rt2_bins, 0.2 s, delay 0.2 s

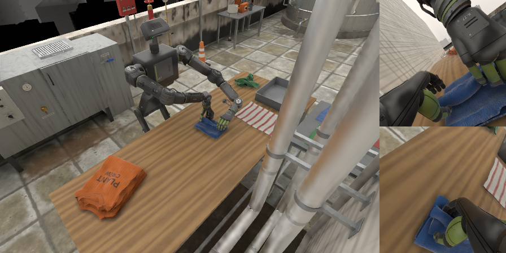R 418 81 46, 0 -49 -87, -3 87 -49, 43, tips 15 18 125, 21 76 125, 4 76 125, -13 76 122, -28 79 110. L 564 105 48, -1 -49 -87, -10 87 -49, 44, tips 15 -17 124, 21 -76 125, 4 -77 125, -13 -77 122, -28 -79 109. Base. Camera 1228 -813 1113, -54 49 -68, 70 71 -4

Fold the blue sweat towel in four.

0 128 128 130 134 128 128 102 128 126 128 128 130 128 128 130 128 128 130 128 128 130 127 127 128 130 135 128 128 101 128 130 128 128 126 128 128 125 128 128 127 128 128 126 128 128 128 128
